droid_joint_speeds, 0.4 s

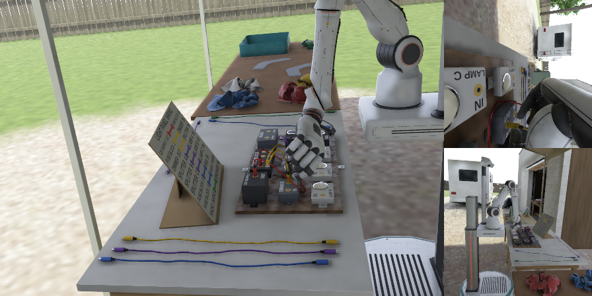R joints -28 28 143 114 61 111, 427 344 63, 66 34 -67, -44 90 3, 10, tips 24 44 154, 25 90 157, 9 61 104, -14 57 94, -31 55 84. Torso joints 586. Base. Camera 318 1668 687, 21 -91 -36, -98 -18 -11

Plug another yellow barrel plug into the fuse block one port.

[-0.02, -0.27, -0.02, -0.29, -0.46, 0.70, 0.92, 0.000, 0.000, 0.000, 0.000, 0.000, 0.000, 0.000, 0.000, 0.000, 0.000, 0.000, 0.000, 0.000, 0.000, 0.000, 0.000, 0.000, 0.000, 0.000]
